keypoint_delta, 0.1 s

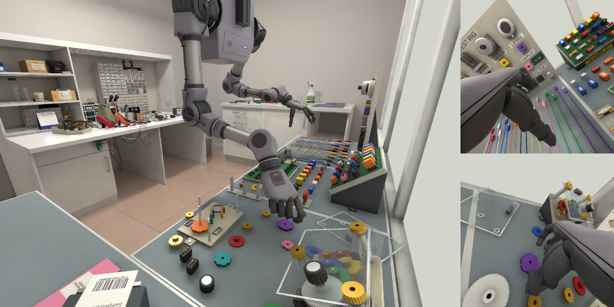R 154 356 503, 8 100 2, 29 0 -96, 32, tips 16 14 110, 24 79 111, 5 43 74, -11 40 66, -27 38 59. L 381 201 1116, 20 97 -13, -81 24 53, 96, tips 15 12 123, 26 -105 124, 5 -106 125, -16 -106 122, -40 -102 103. Base. Camera 391, 0 31 95, 100 1 0

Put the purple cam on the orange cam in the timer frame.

R498523498498500505501500496t500500500i500500500m500500500r500500500l500500500 L500500500 B500500500
